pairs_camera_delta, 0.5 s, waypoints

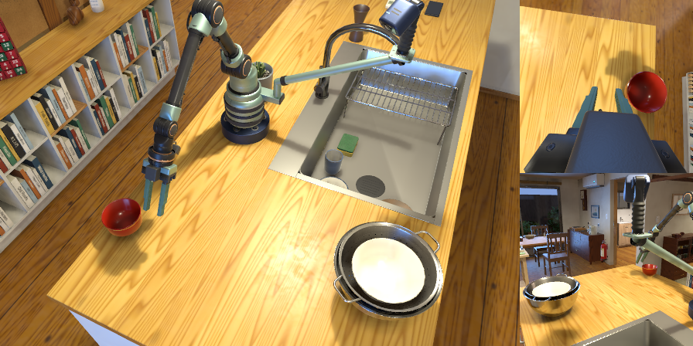R -287 96 1129, -22 90 37, -91 -32 25, 33. Camera 1968, -1 -66 -76

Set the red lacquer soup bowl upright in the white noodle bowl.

position x=-46 y=-15 z=+38 rotation rx=+1.8 ry=-5.6 rz=+1.3
